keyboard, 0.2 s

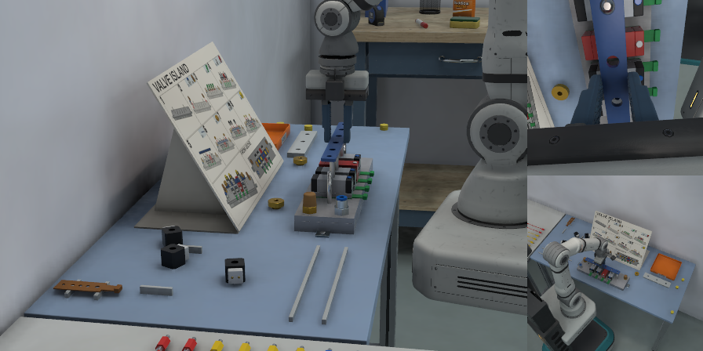R 129 440 1593, 0 100 0, 98 0 -21, 25. Camera 566, -1 31 95, 100 2 0

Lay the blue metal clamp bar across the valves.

> f4 x25
